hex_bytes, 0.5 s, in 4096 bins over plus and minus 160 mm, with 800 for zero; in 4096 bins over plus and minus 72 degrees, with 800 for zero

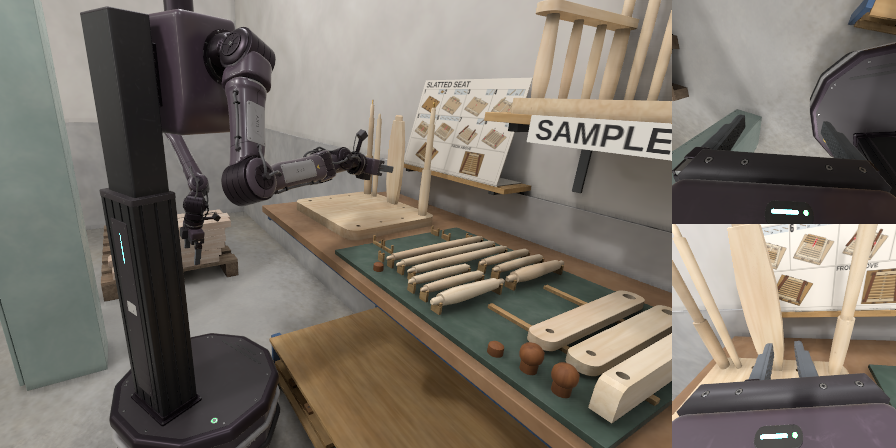R 168 219 1227, 74 20 64, 65 1 -76, 30. L -535 588 1331, -19 97 13, 58 22 -79, 110. Base. Camera 1162, 1 32 95, 100 -3 0

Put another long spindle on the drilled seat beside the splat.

63DCFD62F7BE5CD829BB47FF8047FC800800800000800800800
